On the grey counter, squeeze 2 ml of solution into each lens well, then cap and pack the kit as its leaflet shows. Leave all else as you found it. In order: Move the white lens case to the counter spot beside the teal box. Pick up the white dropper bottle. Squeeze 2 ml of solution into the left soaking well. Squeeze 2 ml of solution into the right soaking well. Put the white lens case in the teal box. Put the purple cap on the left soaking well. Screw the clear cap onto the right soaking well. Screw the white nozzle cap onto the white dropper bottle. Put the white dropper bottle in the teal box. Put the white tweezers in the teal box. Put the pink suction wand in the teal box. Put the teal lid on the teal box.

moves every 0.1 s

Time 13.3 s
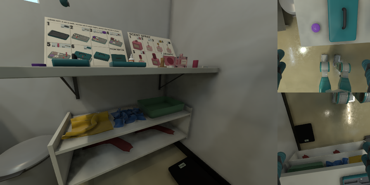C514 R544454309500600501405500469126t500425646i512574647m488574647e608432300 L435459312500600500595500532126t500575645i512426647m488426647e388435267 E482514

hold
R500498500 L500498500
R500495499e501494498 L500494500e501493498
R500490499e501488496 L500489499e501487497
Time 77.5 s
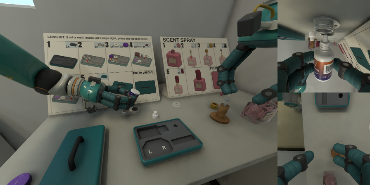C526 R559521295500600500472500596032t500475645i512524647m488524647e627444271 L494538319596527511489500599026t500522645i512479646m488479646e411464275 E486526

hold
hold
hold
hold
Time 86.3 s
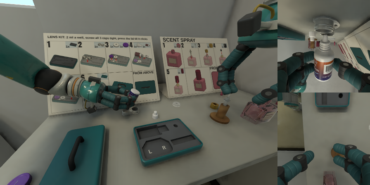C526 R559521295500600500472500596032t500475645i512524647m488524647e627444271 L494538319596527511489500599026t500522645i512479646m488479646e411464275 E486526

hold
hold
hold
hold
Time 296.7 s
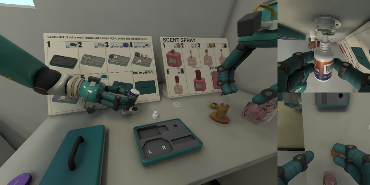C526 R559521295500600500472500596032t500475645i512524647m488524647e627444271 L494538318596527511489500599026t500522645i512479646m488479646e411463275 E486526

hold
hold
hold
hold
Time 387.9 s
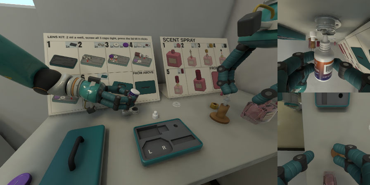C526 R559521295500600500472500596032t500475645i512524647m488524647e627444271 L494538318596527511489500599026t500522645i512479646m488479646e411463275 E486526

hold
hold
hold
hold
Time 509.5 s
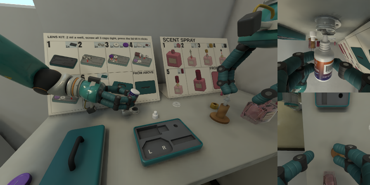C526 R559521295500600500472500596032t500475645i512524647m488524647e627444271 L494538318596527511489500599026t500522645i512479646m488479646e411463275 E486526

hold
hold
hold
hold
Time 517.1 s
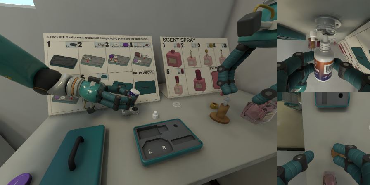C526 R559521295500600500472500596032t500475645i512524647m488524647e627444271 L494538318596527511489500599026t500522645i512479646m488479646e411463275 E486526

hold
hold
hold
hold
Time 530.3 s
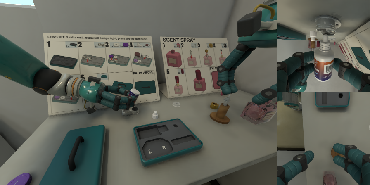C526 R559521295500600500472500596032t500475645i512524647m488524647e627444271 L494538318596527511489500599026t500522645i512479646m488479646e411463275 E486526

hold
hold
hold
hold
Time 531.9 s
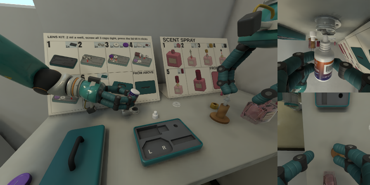C526 R559521295500600500472500596032t500475645i512524647m488524647e627444271 L494538318596527511489500599026t500522645i512479646m488479646e411463275 E486526

hold
hold
hold
hold
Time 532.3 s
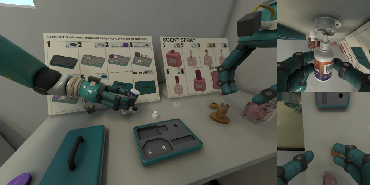C526 R559521295500600500472500596032t500475645i512524647m488524647e627444271 L494538318596527511489500599026t500522645i512479646m488479646e411463275 E486526

hold
hold
hold
hold
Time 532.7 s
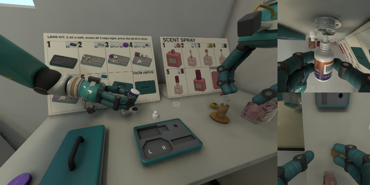C526 R559521295500600500472500596032t500475645i512524647m488524647e627444271 L494538318596527511489500599026t500522645i512479646m488479646e411463275 E486526

hold
hold
hold
hold
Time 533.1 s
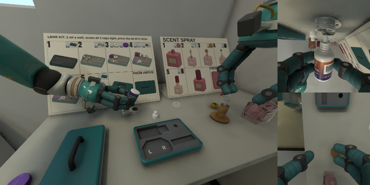C526 R559521295500600500472500596032t500475645i512524647m488524647e627444271 L494538318596527511489500599026t500522645i512479646m488479646e411463275 E486526

hold
hold
hold
hold
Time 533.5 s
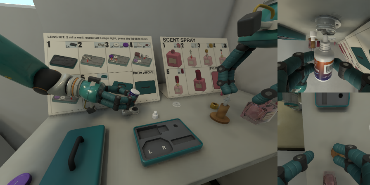C526 R559521295500600500472500596032t500475645i512524647m488524647e627444271 L494538318596527511489500599026t500522645i512479646m488479646e411463275 E486526

hold
hold
hold
hold
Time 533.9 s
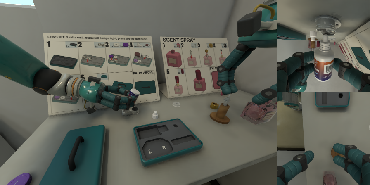C526 R559521295500600500472500596032t500475645i512524647m488524647e627444271 L494538318596527511489500599026t500522645i512479646m488479646e411463275 E486526

hold
hold
hold
hold
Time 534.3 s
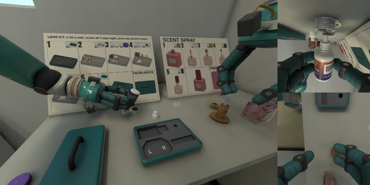C526 R559521295500600500472500596032t500475645i512524647m488524647e627444271 L494538318596527511489500599026t500522645i512479646m488479646e411463275 E486526

hold
hold
hold
hold
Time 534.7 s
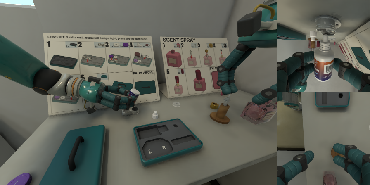C526 R559521295500600500472500596032t500475645i512524647m488524647e627444271 L494538318596527511489500599026t500522645i512479646m488479646e411463275 E486526

hold
hold
hold
hold
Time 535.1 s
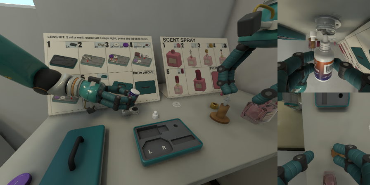C526 R559521295500600500472500596032t500475645i512524647m488524647e627444271 L494538318596527511489500599026t500522645i512479646m488479646e411463275 E486526

hold
hold
hold
hold
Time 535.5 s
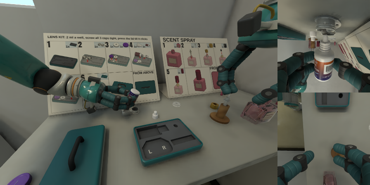C526 R559521295500600500472500596032t500475645i512524647m488524647e627444271 L494538318596527511489500599026t500522645i512479646m488479646e411463275 E486526

hold
hold
hold
hold
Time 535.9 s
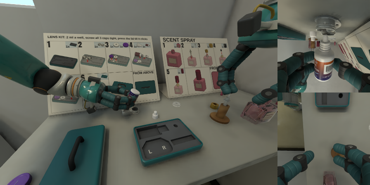C526 R559521295500600500472500596032t500475645i512524647m488524647e627444271 L494538318596527511489500599026t500522645i512479646m488479646e411463275 E486526

hold
hold
hold
hold
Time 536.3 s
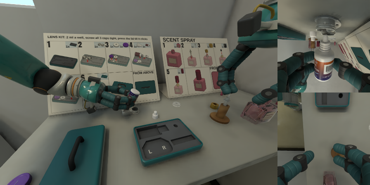C526 R559521295500600500472500596032t500475645i512524647m488524647e627444271 L494538318596527511489500599026t500522645i512479646m488479646e411463275 E486526

hold
hold
hold
hold
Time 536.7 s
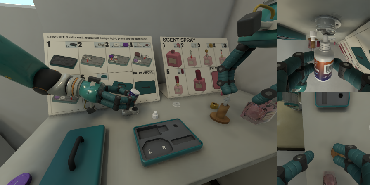C526 R559521295500600500472500596032t500475645i512524647m488524647e627444271 L494538318596527511489500599026t500522645i512479646m488479646e411463275 E486526

hold
hold
hold
hold
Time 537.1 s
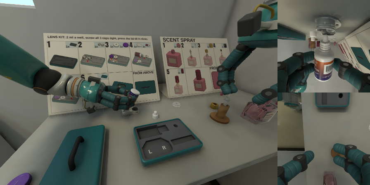C526 R559521295500600500472500596032t500475645i512524647m488524647e627444271 L494538318596527511489500599026t500522645i512479646m488479646e411463275 E486526

hold
hold
hold
hold
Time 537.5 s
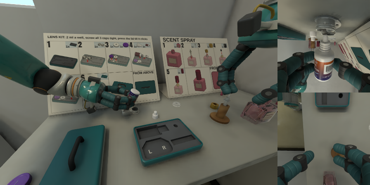C526 R559521295500600500472500596032t500475645i512524647m488524647e627444271 L494538318596527511489500599026t500522645i512479646m488479646e411463275 E486526

hold
hold
hold
hold
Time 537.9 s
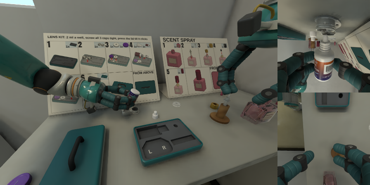C526 R559521295500600500472500596032t500475645i512524647m488524647e627444271 L494538318596527511489500599026t500522645i512479646m488479646e411463275 E486526

hold
hold
hold
hold
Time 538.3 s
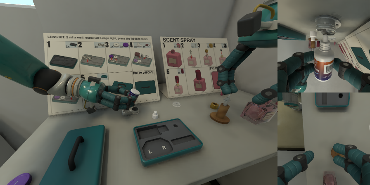C526 R559521295500600500472500596032t500475645i512524647m488524647e627444271 L494538318596527511489500599026t500522645i512479646m488479646e411463275 E486526

hold
hold
hold
hold
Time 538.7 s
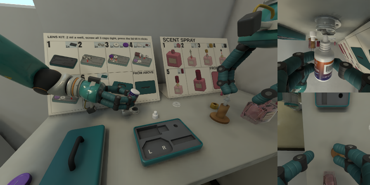C526 R559521295500600500472500596032t500475645i512524647m488524647e627444271 L494538318596527511489500599026t500522645i512479646m488479646e411463275 E486526

hold
hold
hold
hold
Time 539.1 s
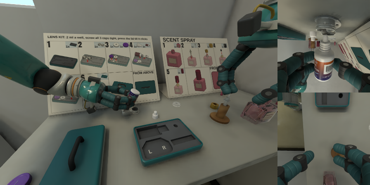C526 R559521295500600500472500596032t500475645i512524647m488524647e627444271 L494538318596527511489500599026t500522645i512479646m488479646e411463275 E486526

hold
hold
hold
hold
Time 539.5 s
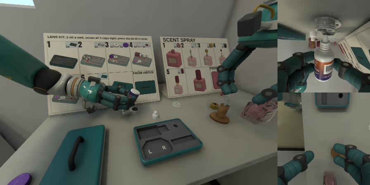C526 R559521295500600500472500596032t500475645i512524647m488524647e627444271 L494538318596527511489500599026t500522645i512479646m488479646e411463275 E486526

hold
Lt500487496i500509498
hold
hold
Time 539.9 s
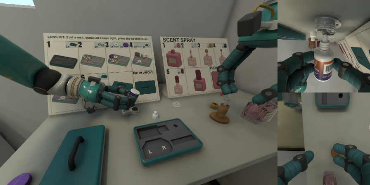C526 R559521295500600500472500596032t500475645i512524647m488524647e627444271 L494538318596527511489500599026t500521645i512479647m488479646e411463275 E486526

hold
hold
hold
hold
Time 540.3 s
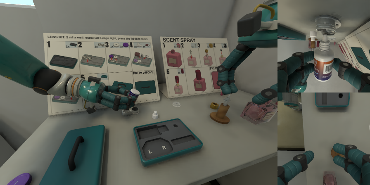C526 R559521295500600500472500596032t500475645i512524647m488524647e627444271 L494538318596527511489500599026t500521645i512479647m488479646e411463275 E486526

hold
hold
hold
hold
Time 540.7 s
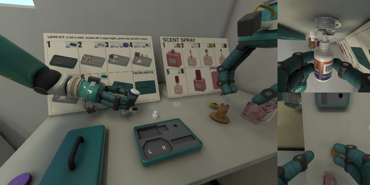C526 R559521295500600500472500596032t500475645i512524647m488524647e627444271 L494538318596527511489500599026t500521645i512479647m488479646e411463275 E486526

hold
hold
hold
hold
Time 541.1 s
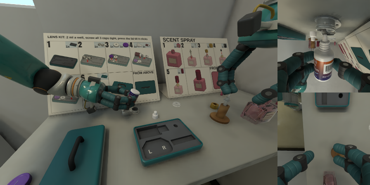C526 R559521295500600500472500596032t500475645i512524647m488524647e627444271 L494538318596527511489500599026t500521645i512479647m488479646e411463275 E486526

hold
hold
hold
hold
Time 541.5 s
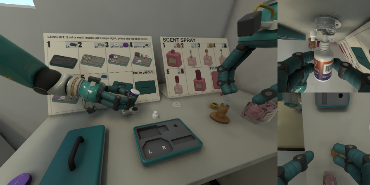C526 R559521295500600500472500596032t500475645i512524647m488524647e627444271 L494538318596527511489500599026t500521645i512479647m488479646e411463275 E486526

hold
hold
L508498503
L515497506
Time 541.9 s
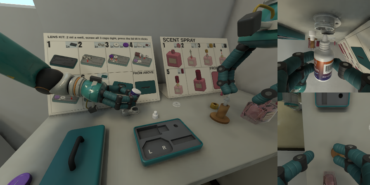C526 R559521295500600500472500596032t500475645i512524647m488524647e627444271 L496537319596527511489500599026t500521645i512479647m488479646e411463275 E486526

L519499507
L517502506
L510502503
L503501501
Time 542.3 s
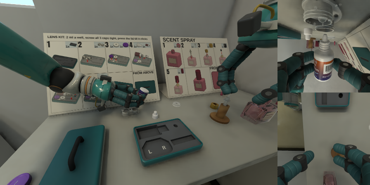C526 R559521295500600500472500596032t500475645i512524647m488524647e627445271 L502538321596527511489500599026t500521645i512479647m488479646e416465277 E486526

L500500500
Li500511497
hold
hold
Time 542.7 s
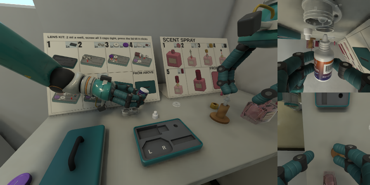C526 R559521295500600500472500596032t500475645i512524647m488524647e627444271 L502538321596527511489500599026t500521645i512479647m488479646e416465277 E486526

hold
hold
hold
hold
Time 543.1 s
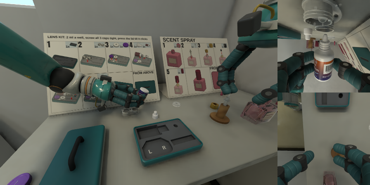C526 R559521295500600500472500596032t500475645i512524647m488524647e627444271 L502538321596527511489500599026t500521645i512479647m488479646e416465277 E486526

hold
hold
hold
hold
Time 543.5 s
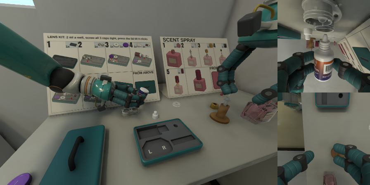C526 R559521295500600500472500596032t500475645i512524647m488524647e627444271 L502538321596527511489500599026t500521645i512479647m488479646e416465277 E486526

hold
hold
hold
hold
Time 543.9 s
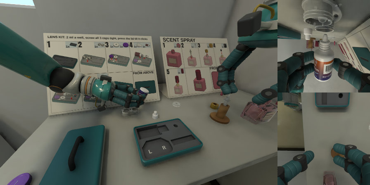C526 R559521295500600500472500596032t500475645i512524647m488524647e627444271 L502538321596527511489500599026t500521645i512479647m488479646e416465277 E486526

hold
hold
hold
hold
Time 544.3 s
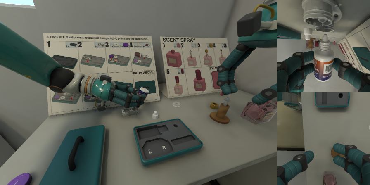C526 R559521295500600500472500596032t500475645i512524647m488524647e627444271 L502538321596527511489500599026t500521645i512479647m488479646e416465277 E486526

hold
hold
hold
hold
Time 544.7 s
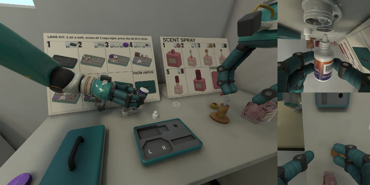C526 R559521295500600500472500596032t500475645i512524647m488524647e627444271 L502538321596527511489500599026t500521645i512479647m488479646e416465277 E486526

hold
hold
hold
hold
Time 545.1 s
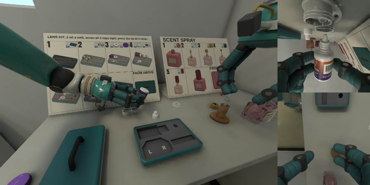C526 R559521295500600500472500596032t500475645i512524647m488524647e627444271 L502538321596527511489500599026t500521645i512479647m488479646e416465277 E486526

hold
hold
hold
hold
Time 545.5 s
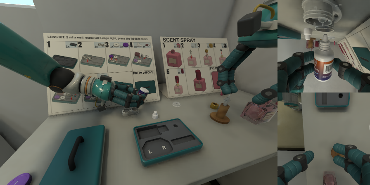C526 R559521295500600500472500596032t500475645i512524647m488524647e627444271 L502538321596527511489500599026t500521645i512479647m488479646e416465277 E486526

hold
hold
hold
hold
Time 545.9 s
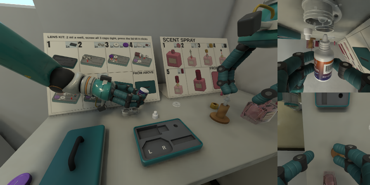C526 R559521295500600500472500596032t500475645i512524647m488524647e627444271 L502538321596527511489500599026t500521645i512479647m488479646e416465277 E486526

hold
hold
hold
hold
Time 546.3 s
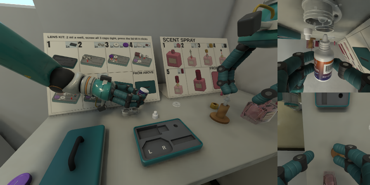C526 R559521295500600500472500596032t500475645i512524647m488524647e627444271 L502538321596527511489500599026t500521645i512479647m488479646e416465277 E486526

hold
hold
hold
hold
